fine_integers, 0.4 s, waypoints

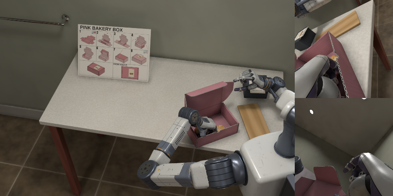R 589 -65 219, 11 97 -20, -7 20 98, 34, tips 15 13 124, 15 81 125, 6 44 74, -10 40 66, -21 39 60. L 472 110 18, 0 2 -100, -19 98 2, 30, tips 15 -16 124, 15 -77 126, 6 -43 74, -10 -40 66, -22 -39 60. Camera -640 586 1540, 69 -12 -72, -22 -97 -5
58901,-6521,21861,270,23351,19049,3421,1505,1320,12408,1505,8128,12529,615,4353,7412,-972,4035,6603,-2122,3910,5951,47199,11028,1844,-2981,31213,299,2953,1486,-1581,12407,1500,-7723,12573,644,-4345,7423,-966,-4025,6610,-2151,-3895,5975

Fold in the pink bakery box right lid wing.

59107,-7302,21444,1703,24155,19527,3401,1553,1354,12380,1503,8071,12528,615,4366,7385,-974,4036,6611,-2140,3910,5977,47149,11093,871,-2966,31306,629,3477,1495,-1576,12408,1449,-8694,12633,568,-4348,7439,-1018,-4026,6603,-2045,-3897,5938
